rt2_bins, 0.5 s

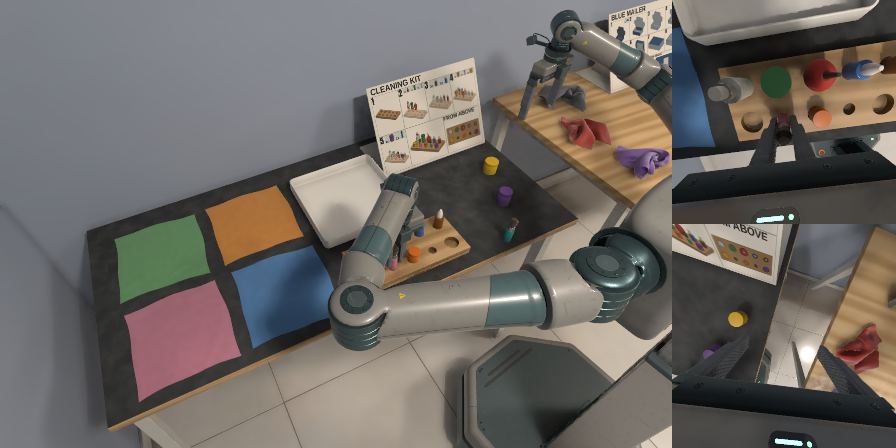R 612 -339 999, 0 0 -100, 0 -100 0, 128. L 484 347 860, -1 0 -100, -15 -99 0, 22. Base. Camera -34 849 1810, 56 -35 -75, -56 -83 -4

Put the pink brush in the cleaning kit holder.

0 128 128 128 128 128 128 0 129 128 118 128 128 128 220 128 128 128
